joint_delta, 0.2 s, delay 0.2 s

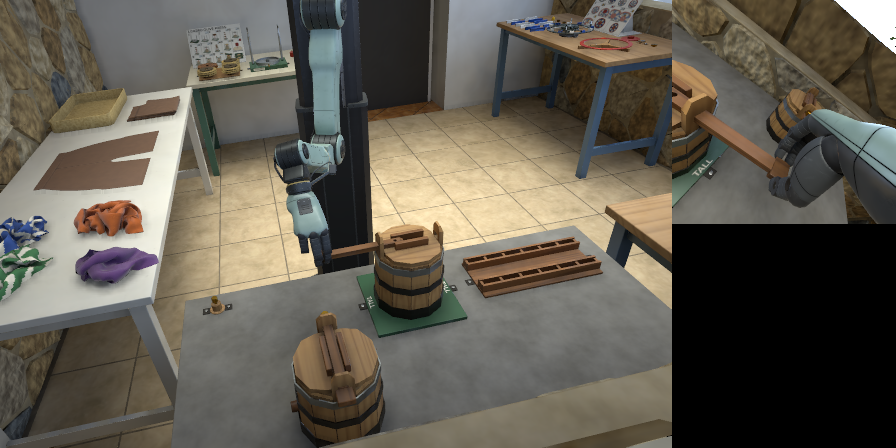R joints 16 8 111 16 -86 -22, 591 -68 212, -1 3 -100, 98 17 0, 28, tips 19 29 149, 31 76 150, 8 76 149, -13 51 67. Torso joints 759. Base. Camera 1534 -12 935, -83 -1 -56, 5 100 -8

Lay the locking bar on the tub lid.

R429474532464509564485t503532489i498484495m499485494r500499501
